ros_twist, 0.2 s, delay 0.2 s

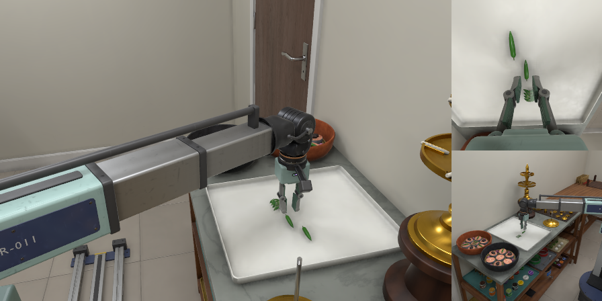R 392 -687 58, 0 0 -100, 0 100 0, 21. Base. Camera -326 -384 647, 86 -17 -48, -21 -98 -3

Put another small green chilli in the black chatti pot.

twist: {linear: {x: 0.002, y: -0.002, z: -0.001}, angular: {x: 0.00, y: 0.00, z: 0.00}}
gripper: {position: 0.021}
cmd_vel: {linear: {x: 0.000, y: 0.000}, angular: {z: 0.00}}
